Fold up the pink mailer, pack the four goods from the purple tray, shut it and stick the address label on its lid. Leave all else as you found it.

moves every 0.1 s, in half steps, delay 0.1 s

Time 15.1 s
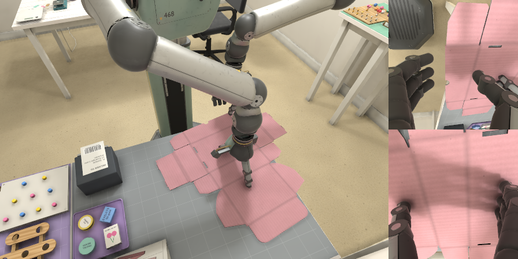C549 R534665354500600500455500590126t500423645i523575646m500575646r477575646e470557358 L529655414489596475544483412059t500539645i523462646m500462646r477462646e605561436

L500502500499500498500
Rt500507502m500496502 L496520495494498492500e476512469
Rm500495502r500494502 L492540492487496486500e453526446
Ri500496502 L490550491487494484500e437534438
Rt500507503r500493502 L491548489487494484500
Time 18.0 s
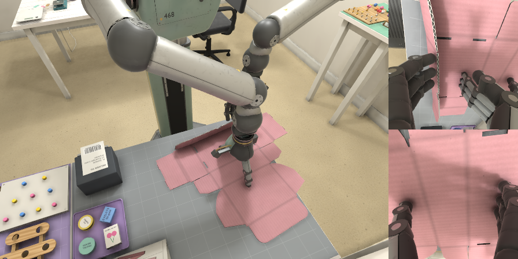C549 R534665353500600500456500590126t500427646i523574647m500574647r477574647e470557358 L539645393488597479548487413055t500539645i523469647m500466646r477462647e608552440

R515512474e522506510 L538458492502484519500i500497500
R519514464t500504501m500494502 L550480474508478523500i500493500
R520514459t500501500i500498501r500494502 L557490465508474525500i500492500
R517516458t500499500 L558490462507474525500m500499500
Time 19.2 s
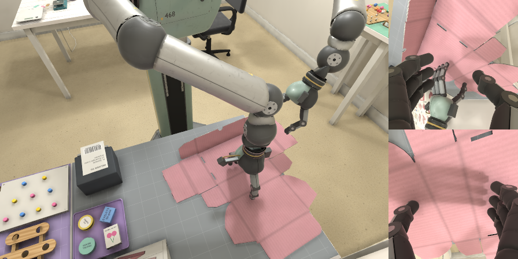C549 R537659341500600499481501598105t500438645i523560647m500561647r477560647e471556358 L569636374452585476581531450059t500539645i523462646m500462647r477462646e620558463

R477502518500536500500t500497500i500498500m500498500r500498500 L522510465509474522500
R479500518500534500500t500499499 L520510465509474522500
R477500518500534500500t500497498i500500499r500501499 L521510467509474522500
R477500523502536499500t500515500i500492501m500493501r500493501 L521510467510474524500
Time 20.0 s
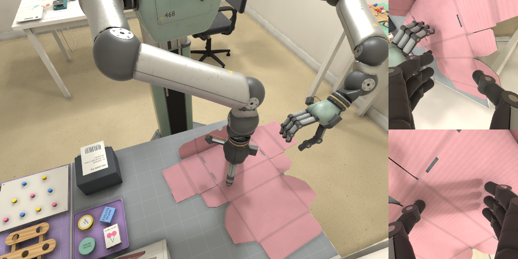C549 R528660350500600500537500593098t500442645i523557647m500558647r477557646e460560354 L580640357435568466574566491059t500539645i523462646m500462647r477462646e616569456

R476500521500536500500e487496495 L525514467511472521500
R477498518500536500500e490488496 L524512466511472521500
R477500518500534500500 L523512468509474522500
R478500520500534500500 L523516468510474524500
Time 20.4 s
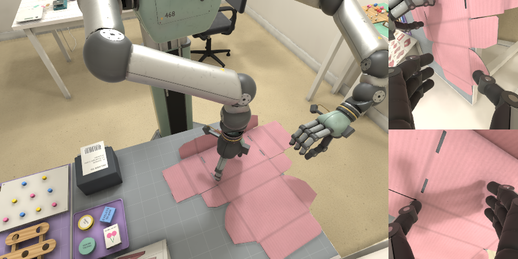C549 R524660354500600500561500580100t500440645i523558647m500558647r477558646e456558353 L586643350432560458562578511059t500539645i523462646m500462647r477462646e614575452

R478500520500536500500 L525514467509474522500
R476500519500536500500 L526514469509474522500
R476500521500536500500 L523520473509476520500
R480500519500534500500 L514528477506482515500
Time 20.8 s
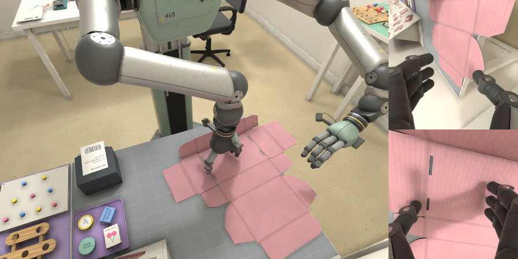C549 R519660358500600500580500561100t500440645i523558647m500558647r477558646e452561352 L592647342431552449544586527059t500539645i523462646m500462647r477462646e610581447

R483508516500528500500 L506542482503490507500
R485518511500520500500 L497550488501496502500
R490530507 L492558492
R495536504 L492552492
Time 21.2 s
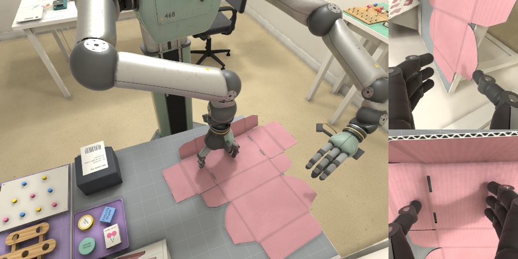C549 R517663360499600500588501547100t500440645i523558647m500558647r477558646e450565351 L592656339431550447539587531059t500539645i523462646m500462647r477462646e603587440

R498524501499500498500 L494532496
L497512499
hold
hold
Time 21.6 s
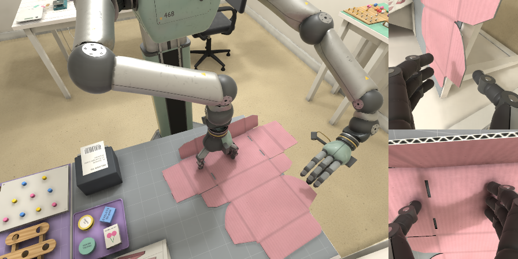C549 R517664360502600500588498547100t500440645i523557646m500558647r477558646e449565351 L592662338432550447539587531059t500539645i523462646m500462647r477462646e599589436

hold
Rm500501500
Ri500502500
L497498499
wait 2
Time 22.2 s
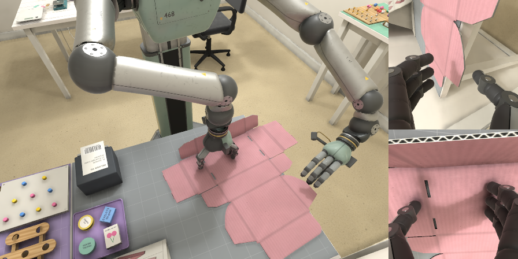C549 R517664360501600500588499547100t500440645i523557646m500558646r477558646e449565351 L592662338432550447539587531059t500539645i523462646m500462647r477462646e599589436

Rt500501501
Ri500502501
R496514502r500499501 L493498499
R496500502e512492502 L484498494
R496492506499502503500i500502501 L475498493
R494490518i500502500 L471496493
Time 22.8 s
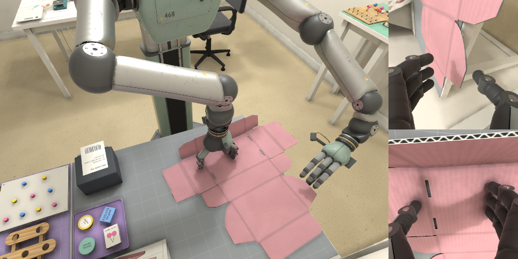C549 R517664360500600501588499547100t500441645i523559647m500559646r477558647e449564351 L589663336432550447539587531059t500539645i523462646m500462647r477462646e599589437

R494494522498502501500i500499500 L472496495
R497504512r500500499 L472496495500502500500
R497514503 L472498495
R497518499 L471498493
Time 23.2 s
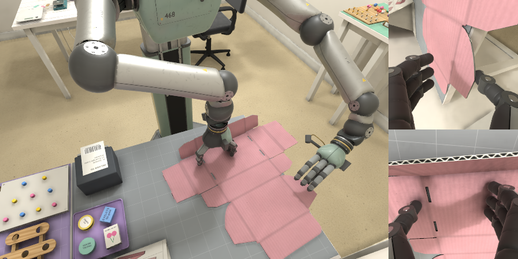C549 R516664363500600500589500546100t500441645i523559647m500559646r477557647e450564351 L584662335431550447540587530060t500540645i523462646m500462647r477462646e598590436

R497518499r500501500 L477490492
Ri500499500m500499500 L486474493
Rt500500499 L487464490499500503500
Rr500502500 L481466486497500503500
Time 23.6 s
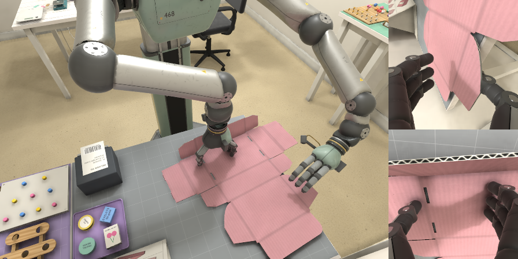C549 R516664363501600500589499546100t500440645i523558646m500558646r477557646e449565351 L581659333431550447540587530060t500540645i523462646m500462647r477462646e600589437

R496518500 L472470481495502504500
L465474480494506507500t500499501
L465476484492512506500
Rt500501501m500499501r500503501 L474480496487520499500t500498501
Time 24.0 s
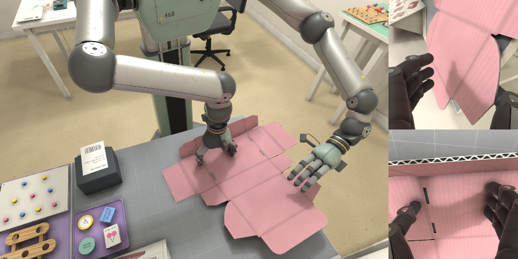C549 R516664363502600500589498546101t500440644i523558646m500558646r477557646e449565351 L575653330428545448537589526062t500542645i523462646m500462647r477462646e598588434

Ri500499501 L479482507482526493500t500496500
Rr500504501 L483482512480528489500
Rr500505500 L485482515480528489500t500495500
Rt500502501 L486482517480528489500t500494500
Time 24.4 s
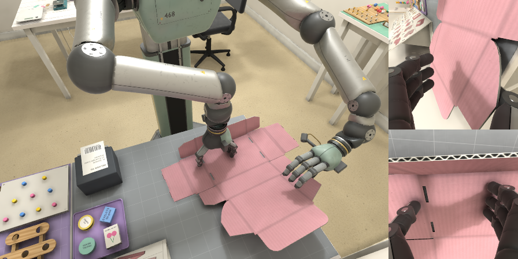C549 R516664363502600500589498545101t500439644i523558647m500558647r477556647e448565351 L572649332421543457546589504062t500542645i523462646m500462647r477462646e596584431

Rr500506499 L484482524477526486500
Rt500502501 L481480532474524485500t500494500
L478480540473520483500
Rt500503501r500501500 L476482541473518483500
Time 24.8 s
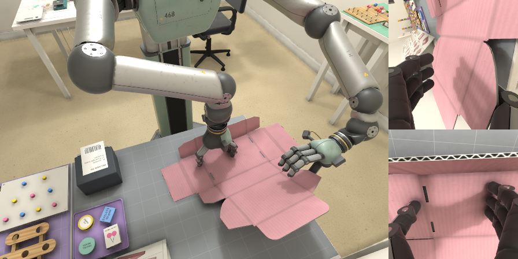C549 R517664363502600500589498545101t500439645i523558647m500557647r477561646e449565351 L570646338419545462555581480060t500540645i523462646m500462647r477462646e602580436

Rm500501500r500498500 L477484543471518484500t500498499
Rt500504501r500497500 L477488543471518484500t500494499i500503500m500503500r500503500e534482544
L480494541473518483500t500487497i500507499m500507499r500507499
L482502540473518483500t500480496i500510499m500510499r500510499
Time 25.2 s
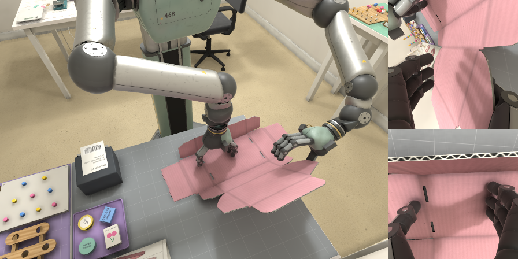C549 R516664363501600500589499545101t500439645i523558646m500558646r477559646e449565351 L566643346420548463560567457055t500537645i523464646m500464647r477464646e610576446

Rt500504501 L482506538473518483500t500484497
L482508540473518483500t500505502i500497501m500497501r500497501
Rt500504501 L485506541471518484500t500512503m500494501
Ri500498501 L487508540472518481500t500514503
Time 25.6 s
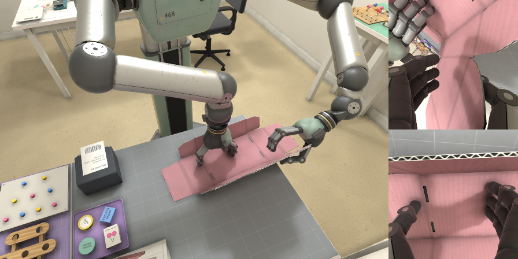C549 R516664363501600500589499545101t500440645i523559646m500558646r477559646e449565351 L563644352421550463561551439044t500530644i523469646m500469646r477469646e614574453

L488512538472518481500t500509501
Rt500505501 L488516538471516482500
L490520537471516484500t500501499
L490524537473516483500t500497499
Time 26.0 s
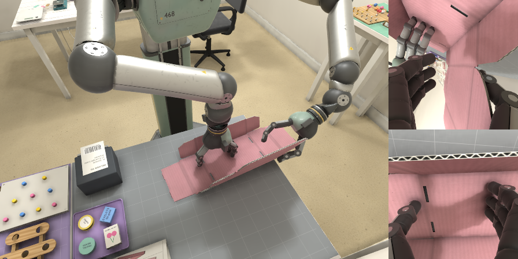C549 R516664363501600500589499545101t500440645i523559646m500558646r477559646e449565351 L561647361424552461556525421062t500545646i523465647m500465647r477465647e617572459

Rm500500501 L491526534473516483500t500495499
L491528534473516483500t500493499
Ri500497501 L489528541478516485500t500492500
L485526548491514489500t500491500
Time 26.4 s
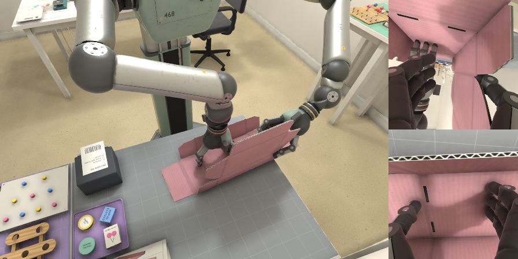C549 R516664363501600500589499545101t500440645i523559647m500558647r477559646e449565351 L559652367425553460548502412061t500544645i523465647m500465647r477465647e619573464

L481526552504510494500t500493500i500497500m500497500r500497500
L478528551513506499500
L480530545516504502500t500493499
Rt500505501 L485532537514504503500t500491499
